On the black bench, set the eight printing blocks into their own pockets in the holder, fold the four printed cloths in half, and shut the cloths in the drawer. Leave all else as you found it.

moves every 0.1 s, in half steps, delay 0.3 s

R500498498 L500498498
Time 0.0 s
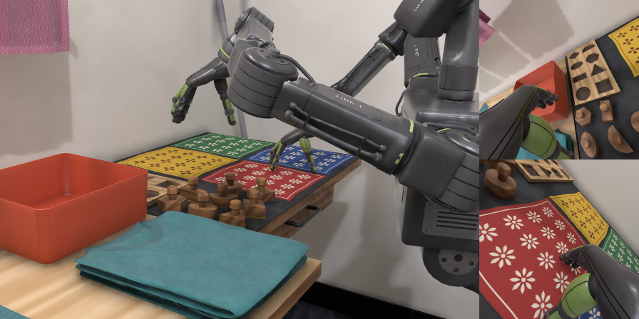C516 R541601600500600500403500523096t515488623i521606624m504606625r487607622l472604602e617498593 L483551523499600500598500478096t515512623i521394624m504394625r487393622l472396602e510521443

hold
Re515512508
Re524524515
R502496498e528526515
R502496500e530530518
Re532536520
Re532542520
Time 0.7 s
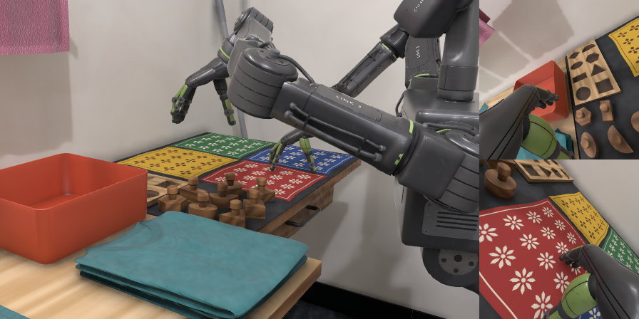C516 R541601600500600500403500523096t515488623i521606624m504606625r487607622l472604602e620501595 L483551523500600500598500478096t515512623i521394624m504394625r487393622l472396602e510521443

Re532546518
Re532548518
Re530550518
Re526550515
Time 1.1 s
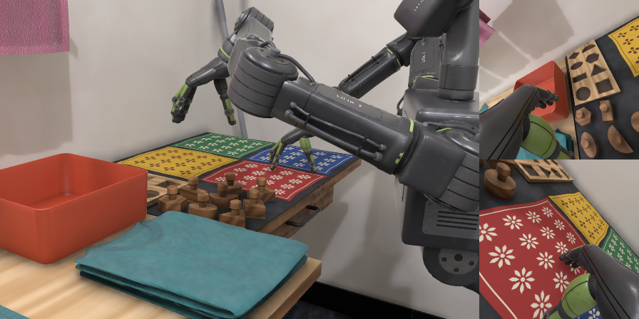C516 R541601600500600500403500523096t515488623i521606624m504606625r487607622l472604602e627509599 L483551523499600500598500478096t515512623i521394624m504394625r487393622l472396602e510521443

R502498500502502500500e525548513
Re521546511
Re517542508
Re515542508
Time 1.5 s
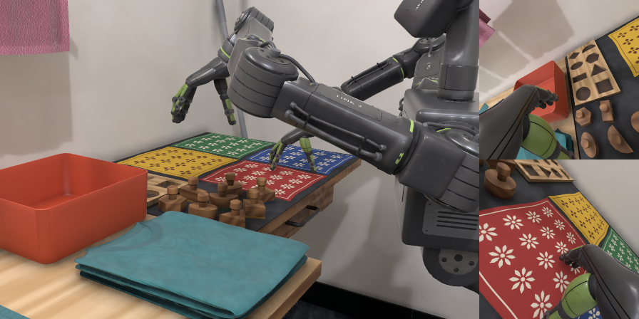C516 R541601600500600500403500523096t515488623i521606624m504606625r487607622l472604602e633520603 L483551523499600500598500478096t515512623i521394624m504394625r487393622l472396602e510521443

R500498498500500500500e513542508
Re513536506
Re509536505
Re510530503
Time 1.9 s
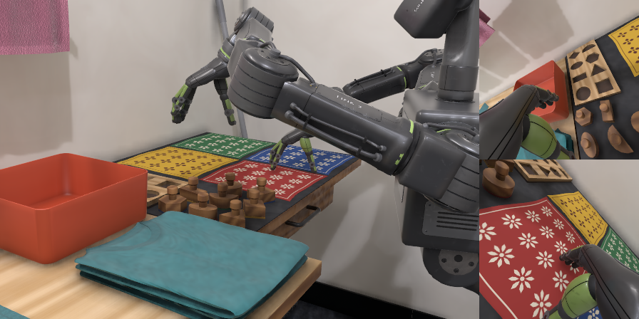C516 R541601600500600500403500523096t515488623i521606624m504606625r487607622l472604602e637529605 L483551523500600500598500478096t515512623i521394624m504394625r487393622l472396602e510521443

Re506528503
R502498498e510530501
Re508526501 L502498496
R499486494 L510502485500506500500
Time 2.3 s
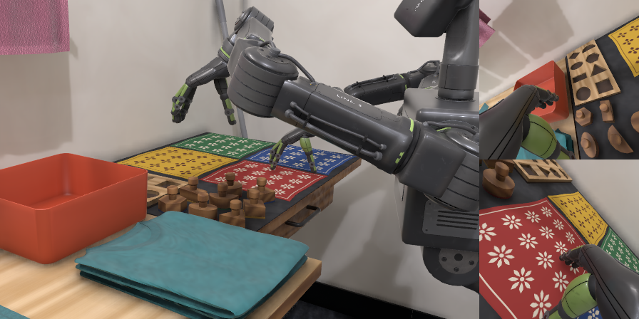C516 R541601600500600500403499523096t515488623i521606624m504606625r487607622l472604602e639537606 L483551523499600500598501478096t515512623i521394624m504394625r487393622l472396602e510521443

R495470491500498500500 L515506472500512500500
R494456485500496500500 L523514456500518500500
R490444481500496500500 L530516447500524500500
R487440474500496500500 L537518440500526498500
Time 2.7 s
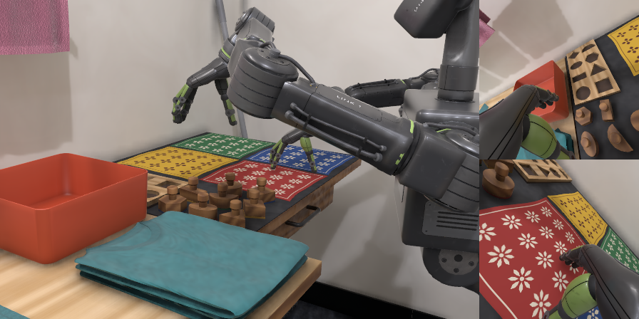C516 R541600600500600500403500523096t515488623i521606624m504606625r487607622l472604602e640542606 L484551522499600500597501476096t515512623i521394624m504394625r487393622l472396602e510522441

R484442468500496500500 L538520438500528498500
R481448459500496500500 L538520438500528500500
R478456451500496498500 L538520438500530500500
R476464445500494498500 L538520438500530498500
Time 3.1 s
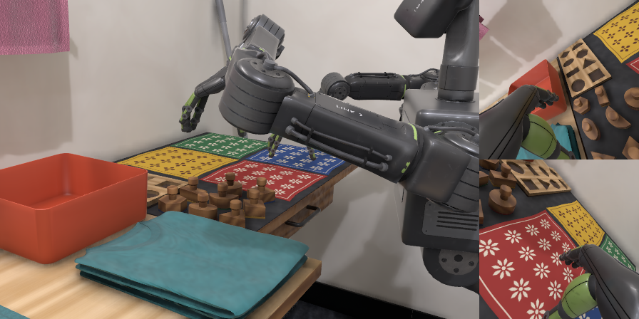C516 R539589596500600500402500520096t515488623i521606624m504606625r487607622l472604602e638543607 L490555512499600500592501460096t515512623i521394624m504394625r487393622l472396602e507525427

R475472441498492500500 L538520436500528498500
R473482438 L538520436500528498500
R473488436500496500500 L538520438500528500500
R473492436500494500500 L538520438498528500500
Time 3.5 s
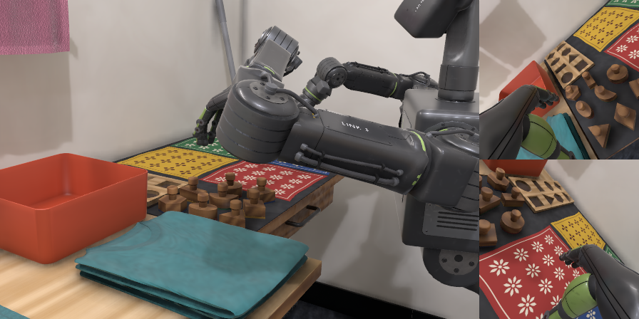C516 R535579586500600500401500516096t515488623i521606624m504606625r487607622l472604602e628547611 L499560499499600500581501441096t515512623i521394624m504394625r487393622l472396602e508531410

R473492436500494500500 L538520438498528498500
R475492437500496500500e419512500 L538520438500528498500
R473492436500496500500e416508494 L538520438500528498500
R474492434500494500500e417504490 L538520436500530498500
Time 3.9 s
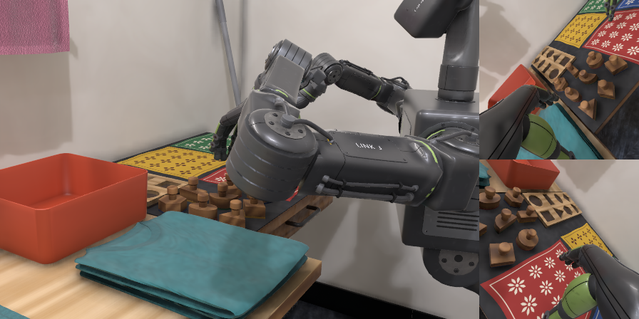C516 R529577572500600500401500512096t515488623i521606624m504606625r487607622l472604602e612551614 L507565485499600500566501425096t515512623i521394624m504394625r487393622l472396602e512537393

R475492437e421498487 L536520438500528500500
R479494443500496500500e429498484 L535518444500524500500
R480494449500496500500e438496482 L532514451500522498500
R485494460e451500486 L523512462500518498500
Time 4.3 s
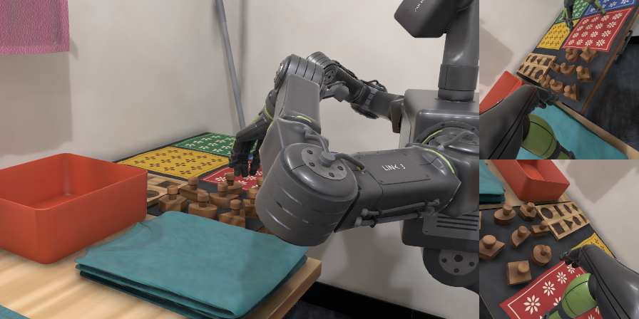C516 R523575558500600500400500508096t515488623i521606624m504606625r487607622l472604602e593553612 L516569471500600500548500412096t515512623i521394624m504394625r487393622l472396602e522544377

R489496473500498500500e465500488 L515510474500514500500
R494498485 L510504487
R498498496 L504500497498502500500
hold
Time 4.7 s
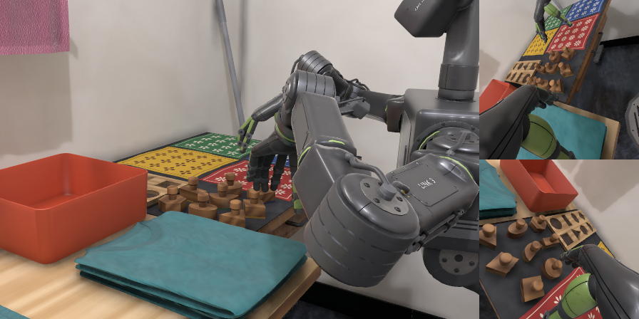C516 R519574547500600500400500506096t515488623i521606624m504606625r487607622l472604602e579553608 L522573461500600501532501405096t515512623i521394624m504394625r487393622l472396602e534548365

L500498500
hold
Rr500499500
Ri501500500m501500500r500482501l500495503
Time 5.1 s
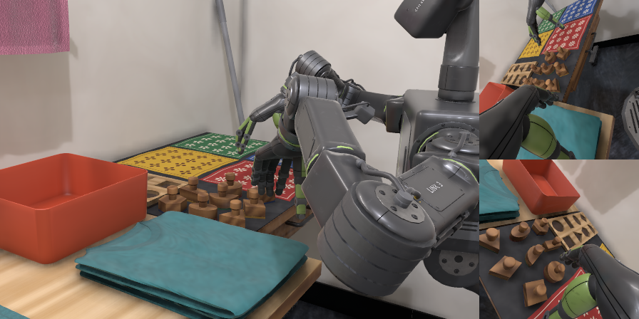C516 R518574545500600500400500506096t515488623i521606624m504606625r487607622l472604602e576553607 L523574459500600500529500404096t515512623i521394624m504394625r487393622l472396602e536548364

Ri502500500r501452490l503467506
R500498500i502500500m502500500r502438461l507440489
Rr502458450l507444460
Rr501484463l502472455
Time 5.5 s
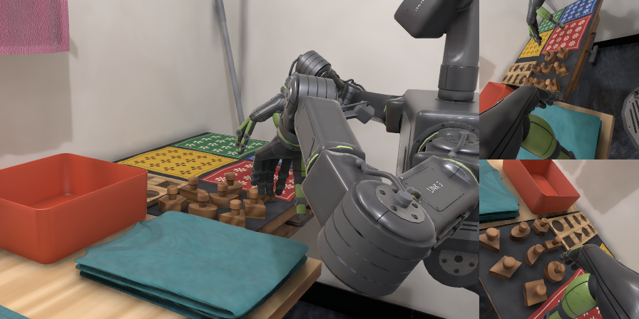C516 R518574545500600500400500505096t515488623i522605624m504606625r488594623l472600604e577553607 L523574459500600500529500404096t515512623i521394624m504394625r487393622l472396602e536548363

Rr501498481l501495473
Rl500502490
Rt500504501i500494501m500495500r500500495l501501495
R500504500t500512501i500485501m500488500
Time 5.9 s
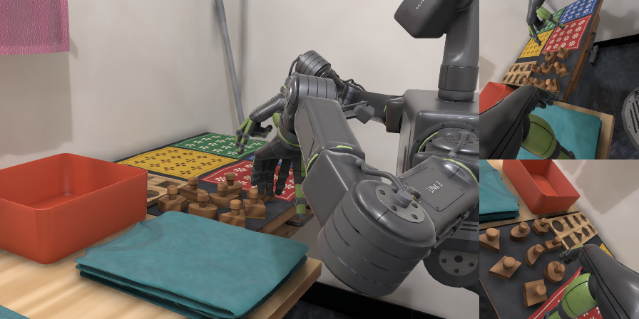C516 R518574545500600500400500506096t515488623i523606624m506606625r490540573l478538566e576553607 L523574459500600500529500404096t515512623i521394624m504394625r487393622l472396602e536548364

R500510500t500512501i501486501m500488500
R502518500t500513500i501489500m500488500
R502522500t500512500i500489500m500488500
R500524500t500512500i500491500m500488500
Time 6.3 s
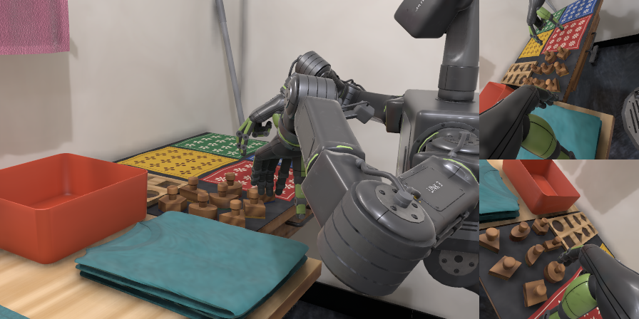C516 R517574545500600500400500505091t515493624i523598626m506601625r490540566l479539560e576553607 L523574459500600500529500404096t515512623i521394624m504394625r487393622l472396602e536548364

R500524500t500510500i500497500m500496500
R500526500t500502500i500498500m500497500
R500526500t500509499i499494499m500494499r500500499
R500526500t501523496i499486498m500487497r500500497l500500497
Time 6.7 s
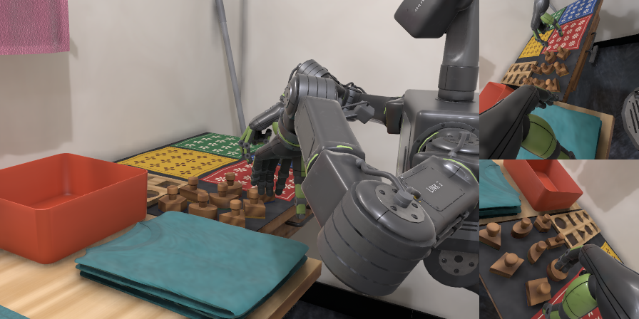C516 R517580545500600500400500505057t515511624i524582626m506583625r490540566l479539560e578555608 L523574459500600500529500404096t515512623i521394624m504394625r487393622l472396602e536548364

R500526500t500499500i500501500m500499500r500500501l500499500
R500524500r500500501
R500524500l500500502
R500524500
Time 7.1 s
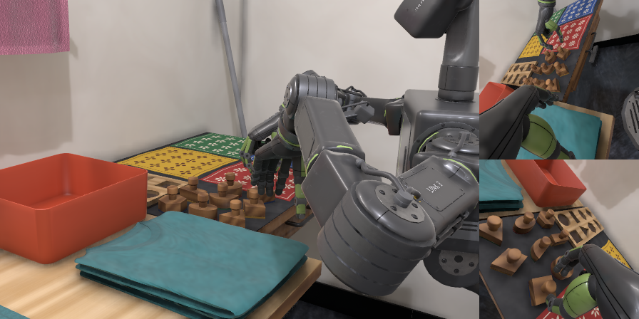C516 R517586545500600500400500505032t516527623i523572624m506574624r490540564l479540558e579558608 L523574459500600500529500404096t515512623i521394624m504394625r487393622l472396602e536548364

R500520500
R500514500
R500510500
R500506500
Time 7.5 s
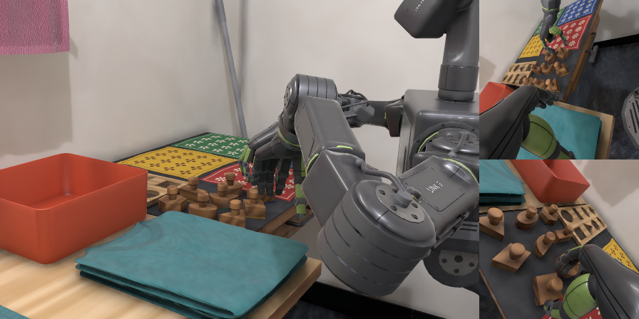C516 R517591545500600500400500505051t515514624i524580625m506580625r490540566l478539560e580560608 L523574459500600500529500404096t515512623i521394624m504394625r487393622l472396602e536548364

hold
hold
hold
hold
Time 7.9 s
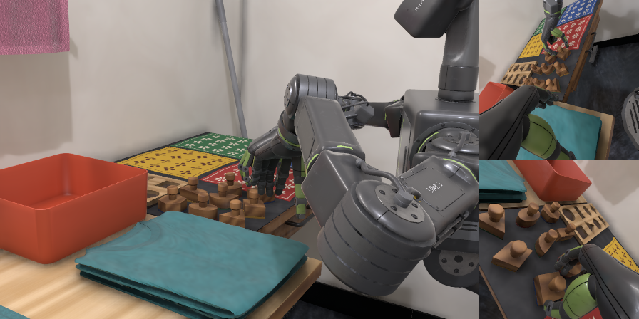C516 R517594545500600500400500505052t515513624i524580625m506580625r490540566l478539560e581562608 L523574459500600500529500404096t515512623i521394624m504394625r487393622l472396602e536548364

hold
R502496500
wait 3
R500492498t500506500i500495500m500495500
R500486496
R500488498i500495500m500495500
Rt500504500i500495500m500495500
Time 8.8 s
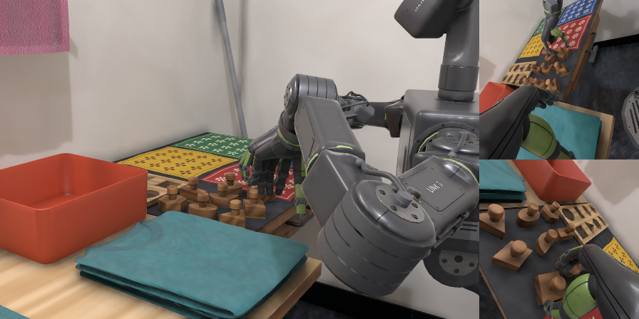C516 R517593545500600500400500505052t515513624i524580625m506580625r490540566l478539560e581561608 L523574459500600500529500404096t515512623i521394624m504394625r487393622l472396602e536548364

R502498500t500504500i500495500m500495500
Ri500495500m500495500
Rt500504500i500495500m500495500
Rt500504500i500495500m500495500
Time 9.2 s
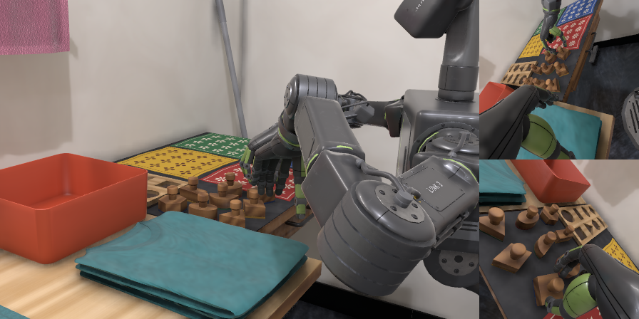C516 R517591545500600500400500505039t515520624i524574625m506574625r490540566l478539560e580561608 L523574459500600500529500404096t515512623i521394624m504394625r487393622l472396602e536548364

Rt500504500i500495500m500498500
Rt500504500i500495500m500501500
Rt500504500i500495500
Rt500505500i500495500
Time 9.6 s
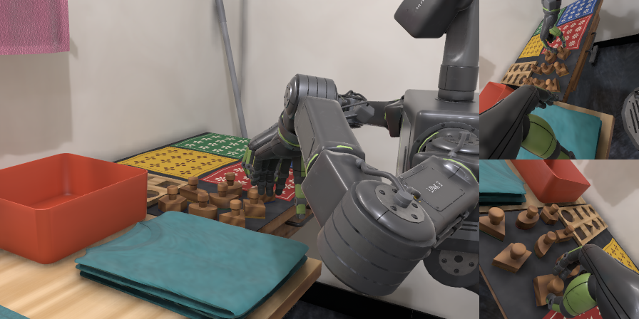C516 R517591545500600500400500505028t515524624i524568625m506568625r490540566l478539560e580561608 L523574459500600500529500404096t515512623i521394624m504394625r487393622l472396602e536548364

Rt499505500i500495500
Rt499504500i500494500
R500498500i500499500
Rt501506498i499497499m500497499l501500499
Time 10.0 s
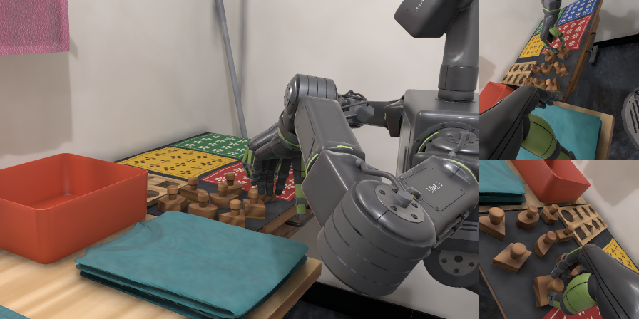C516 R517591545500600500400500505021t516529624i524562626m506568625r490540566l478539560e580561608 L523574459500600500529500404096t515512623i521394624m504394625r487393622l472396602e536548364

Rt501509497i499496498m500495498r500500497l501500497
hold
Rt501508497i499496498m500494498r500500497l501500497
Rt501510497m500493498r500500497l501500497
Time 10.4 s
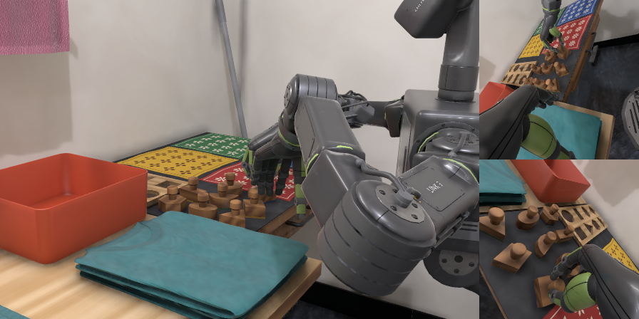C516 R517591545500600500400500505015t515533624i524558626m506568625r490540566l478539560e580561608 L523574459500600500529500404096t515512623i521394624m504394625r487393622l472396602e536548364

R500496500t501511497i499496499
R500484500t500510497i500496499m500492498r500500497l500500498
R500466500m500491497r500501497l500500498
R500450498t499510497i500497499m500489497l500500498
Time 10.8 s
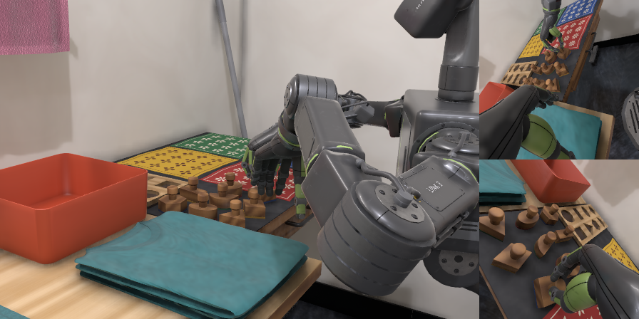C516 R517591545500600500400500505011t516535623i523556624m506567625r490540562l479539556e580561608 L523574459500600500529500404096t515512623i521394624m504394625r487393622l472396602e536548364

R498438500t499511496m500489496r500501498l500501498
R490434503500498500500t499512496m500489496r500501498e482470496
R477440505500496500500t499514494i499498499m499488495l500501499e481470494
R456464511500492500500t502512495i499494498m499496499r500501499l500501499
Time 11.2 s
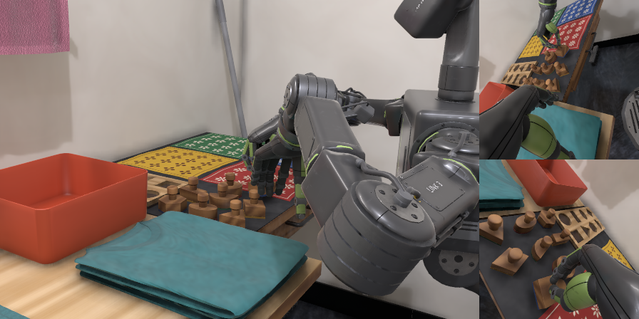C516 R517585545500600500400500505007t516538623i523551623m506567625r490540558l479539553e578558608 L523574459500600500529500404096t515512623i521394624m504394625r487393622l472396602e536548364

R438486517500486500500r499502499l500501499
R444498515500488500500t501494504i501500502m501502504r500499509l501498508
R473500507500494502500t500494504i500499502
Rt500497503i500498501m501500502r500499508
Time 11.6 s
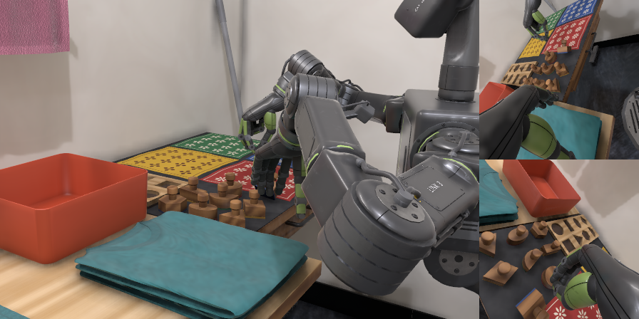C516 R512573546500600500400500502000t514545620i523552624m506556621r490541557l478541552e574553606 L523574459500600500529500404096t515512623i521394624m504394625r487393622l472396602e536548364

Rt500502501m500496501
R502498500500500500500t500500501i500501499m500499500
R504500498t500484500i501518501m500512500
R508504497t501476500i501527501m500520500
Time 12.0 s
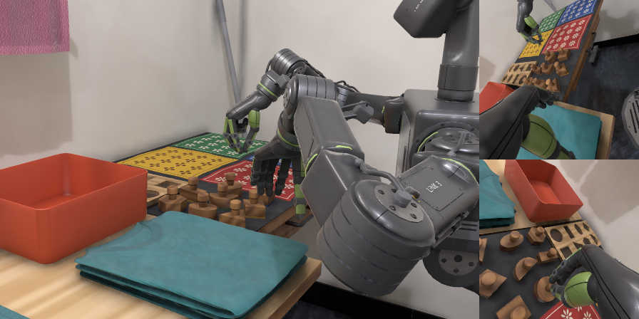C516 R504573547500600500400500496000t515540624i524552626m507558625r490540565l479539559e572554605 L523574459500600500529500404096t515512623i521394624m504394625r487393622l472396602e536548363

R513508495t500477499i500523500m500520500
R517510496i499512499m500512500
R519510494
R521510494
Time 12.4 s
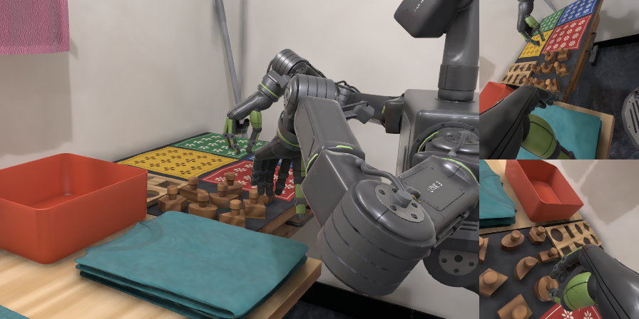C516 R505574547500600500400500496024t515528625i525567627m507567625r490540566l479539560e573554606 L523574459500600500529500404096t515512623i521394624m504394625r487393622l472396602e536548363

R521512494
R521512492
R521512492
R519514494
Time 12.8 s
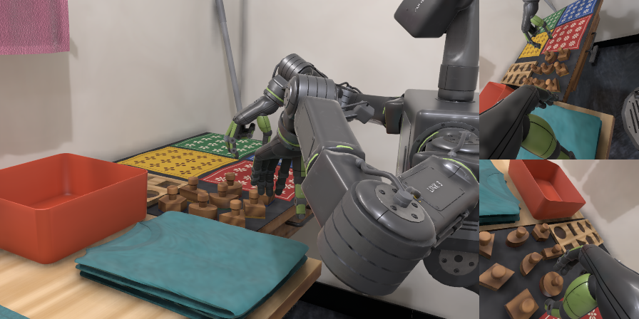C516 R509576546500600500400500496049t515515624i524579626m507579625r490540566l479539560e575555607 L523574459500600500529500404096t515512623i521394624m504394625r487393622l472396602e536548363

R517516496
R515518496500502500500
R513518495
R510520497
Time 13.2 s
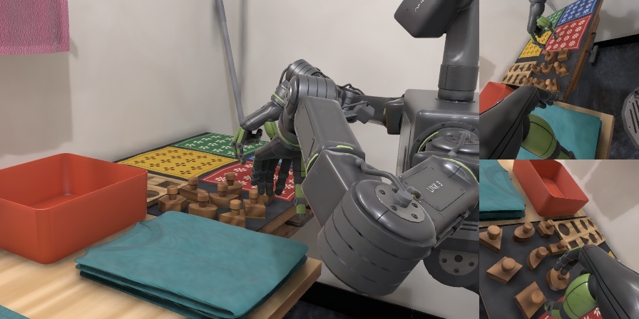C516 R513580545500600500400500496049t515515624i524579626m507579625r490540566l479539560e577556607 L523574459500600500529500404096t515512623i521394624m504394625r487393622l472396602e536548363

R508522499
R506524499
R502522498
R502524498
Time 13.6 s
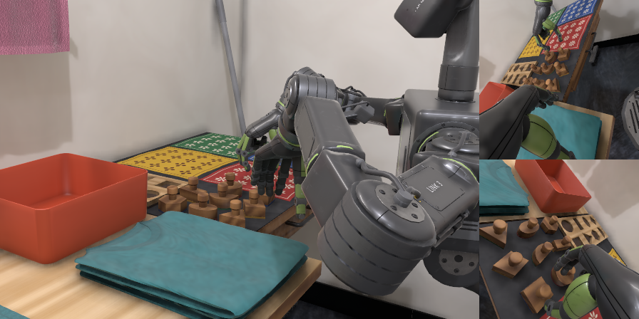C516 R516584544500600500400500497049t515515624i524579626m507579625r490540566l479539560e579558608 L523574459500600500529500404096t515512623i521394624m504394625r487393622l472396602e536548363

R502522500
R502518500
R500514500
R502512500
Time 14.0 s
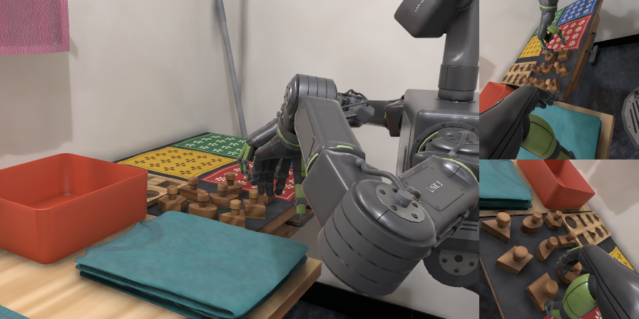C516 R516590544500600500400500497049t515515624i524579626m507579625r490540566l479539560e580560608 L523574459500600500529500404096t515512623i521394624m504394625r487393622l472396602e536548363

R502506500
hold
hold
Rt500506501i500494500m500495500
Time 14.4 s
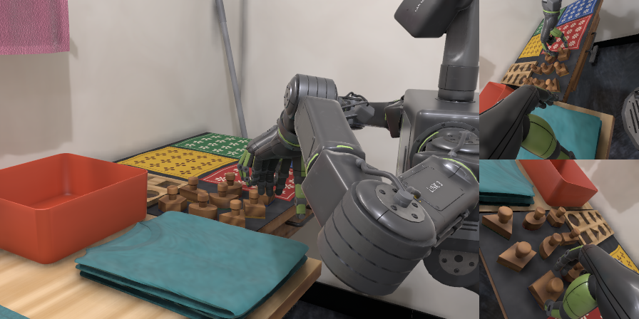C516 R517593544500600500400500497049t515515624i524579626m507579625r490540566l479539560e581562608 L523574459500600500529500404096t515512623i521394624m504394625r487393622l472396602e536548363

hold
Rt500505500i500494500m500495500
Rt500505500i500494500m500495500
Rt500505500i500494500m500495500
Ri500493500m500495500
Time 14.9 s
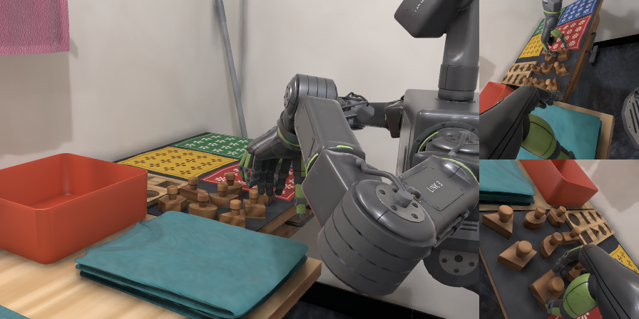C516 R517594544500600500400500497041t515519625i524574626m507575625r490540566l479539560e582562609 L523574459500600500529500404096t515512623i521394624m504394625r487393622l472396602e536548363

Rt500505500i500493500m500495500
Rt500506500i500493500m500495500
Rt500506500i500493500m500495500
Rt500503500i500498500m500495500
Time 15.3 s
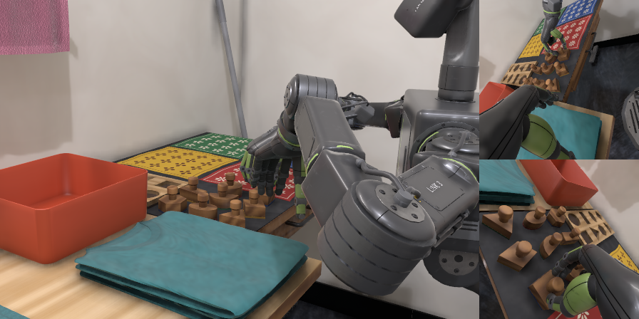C516 R517593544500600500400500497029t515524625i524567626m507569625r490540566l479539560e582562609 L523574459500600500529500404096t515512623i521394624m504394625r487393622l472396602e536548363

Rt500500499m500495500
Rt500505499i499495499m500499500
Rt501514497i499491498m500496498r500500498l500501499
Rt502520495i498489497m499494497r500500497l500500497
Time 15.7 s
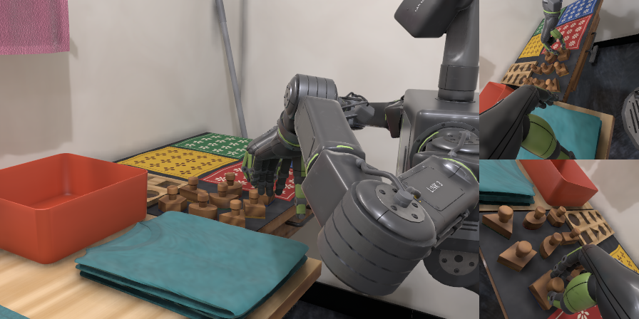C516 R517593544500600500400500497020t515528625i524562627m507563626r490540566l479539560e582562608 L523574459500600500529500404096t515512623i521394624m504394625r487393622l472396602e536548363

Rr500500497l501500497
Ri498490496r500500497l501500497
Rr500500497
Rm500494497r500500497l500500498
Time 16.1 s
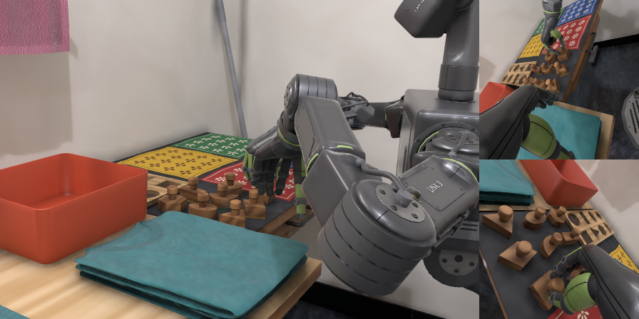C516 R517593544500600500400500497017t514529625i524560626m506562625r490540564l479539558e582562609 L523574459500600500529500404096t515512623i521394624m504394625r487393622l472396602e536548363

Rr500500497l500500498
R500494500
R500480500r500501497l500501498
R500464500
R500448500
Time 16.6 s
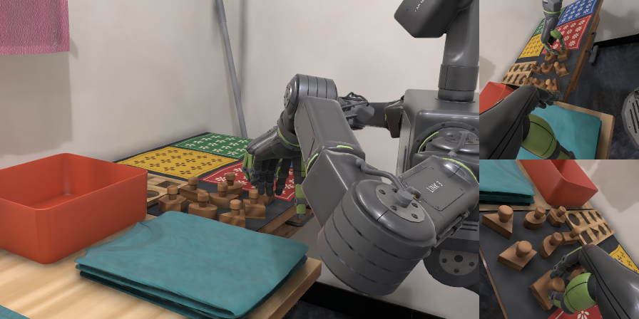C516 R517593544500600500400500497017t514529625i525560626m506562625r490540559l479539554e582562609 L523574459500600500529500404096t515512623i521394624m504394625r487393622l472396602e536548363

R496438500r500501499l500501499
R485438504t503519494i497489496m500493497
R469446510t503521493i497488496m500492497r499501499l500501499e475474491
R450468514500502500500t504523492i497487495m500491496r499501499l500501499e477484493
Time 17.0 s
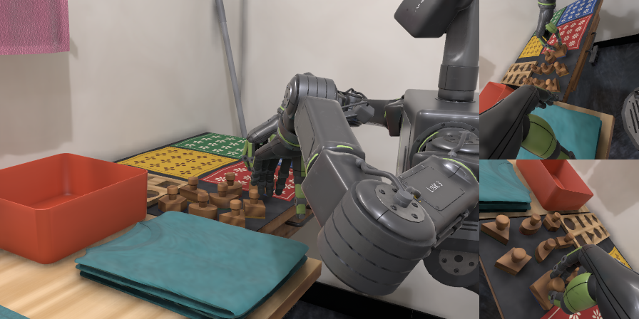C516 R516585544500600500400500497017t514529625i525560626m506562625r490541557l479540552e580559608 L523574459500600500529500404096t515512623i521394624m504394625r487393622l472396602e536548363

R437490519500504500500t504523492
R433498520500506500500i497486495r500501499
R433500520500506502500
R431498520500504502500
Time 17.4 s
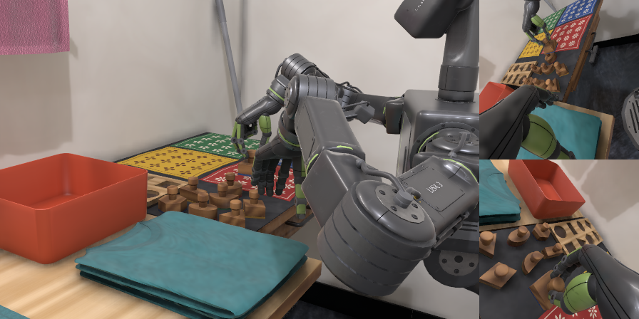C516 R508576546500600500400500498016t514530625i524560626m506562625r490542556l478542551e575555607 L523574459500600500529500404096t515512623i521394624m504394625r487393622l472396602e536548364

R433500520500504500500
R433498520502504502500
R433498520502504502500
R433498520500506502500
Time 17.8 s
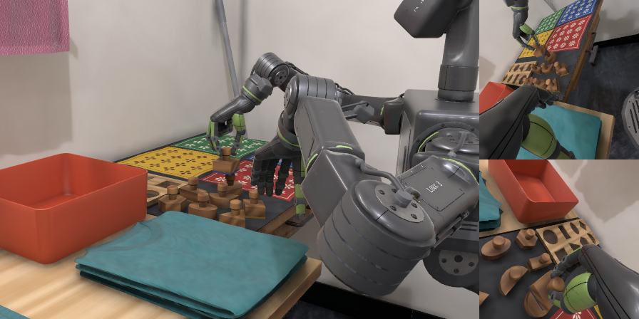C516 R492576550501600500400501501016t515530625i524560626m506562625r490543556l478542551e568556603 L523574459500600500529500404096t515512623i521394624m504394625r487393622l472396602e536548364

R433498520
R433498520500504502500
R435502520500506502500e465492472
R437508519e467492472
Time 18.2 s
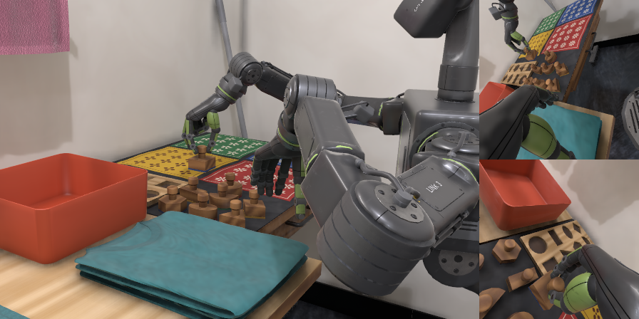C516 R477576555500600500400500505016t515530625i524560626m506562625r490543556l478542551e560556598 L523574459500600500529500404096t515512623i521394624m504394625r487393622l472396602e536548364

R444518517502504502500e469496472
R458532513
R475540509
R489536505
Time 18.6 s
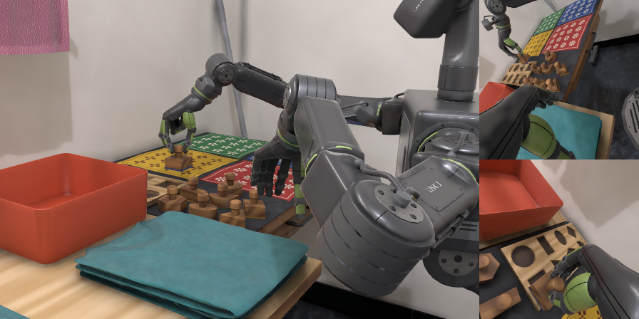C516 R462578559500600500400500508016t515530625i524560626m506562625r490543556l478542551e552554592 L523574459500600500529500404096t515512623i521394624m504394625r487393622l472396602e536548364

R496522502
R500510500
hold
R502498500
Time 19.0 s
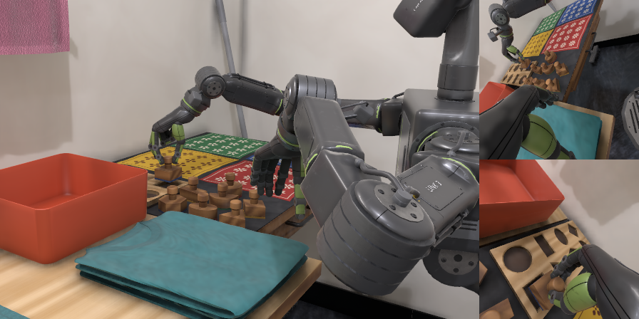C516 R457586561500600500400500509016t515530625i524560626m506562625r490543556l478542551e550557588 L523574459500600500529500404096t515512623i521394624m504394625r487393622l472396602e536548363

hold
hold
hold
R504496500
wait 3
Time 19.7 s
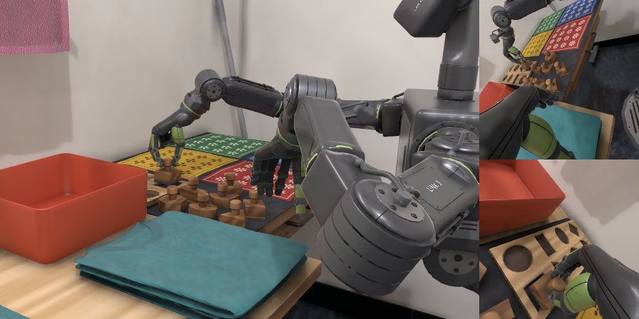C516 R457587561500600500400500509016t515530625i524560626m506562625r490543556l478542551e550558588 L523574459500600500529500404096t515512623i521394624m504394625r487393622l472396602e536548363

R502500498498500498500
R502502496498498498500
R502502496
R502502498
R502504500
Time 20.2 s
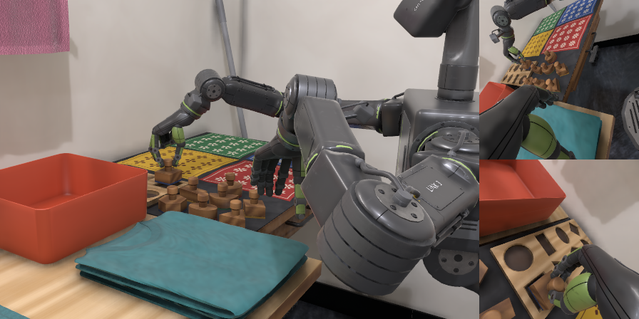C516 R457587560501600499400501509016t515530625i524560626m506562625r490543556l478542551e550558588 L523574459500600500529500404096t515512623i521394624m504394625r487393622l472396602e536548363

R502506502
R502506500t502522492
R502506500
R502506500
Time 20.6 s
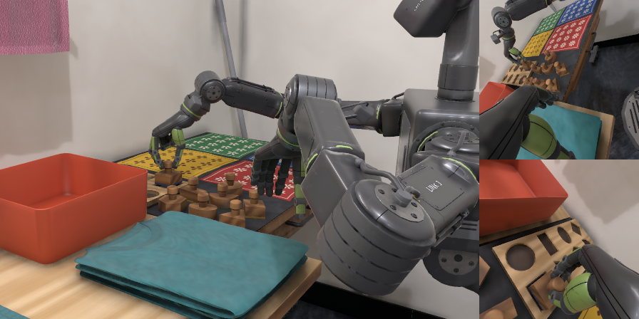C516 R457588560501600499400501508016t515530625i524560626m506562625r490543556l478542551e550559588 L523574459500600500529500404096t515512623i521394624m504394625r487393622l472396602e536548363

R502508500t503519494i498488496m500492497
R502508500t502516495i498489496m500493497
R502506500
R502506500
